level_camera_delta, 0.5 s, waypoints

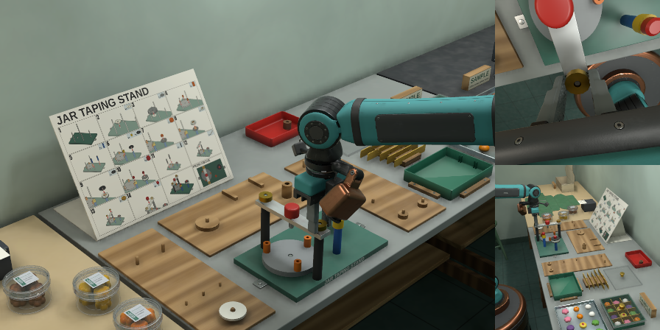R 145 861 1330, 1 100 0, 74 0 67, 29. Base. Camera 997, 0 48 88, 100 0 0

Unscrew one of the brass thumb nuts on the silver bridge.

R500500500500500500515 B500500500
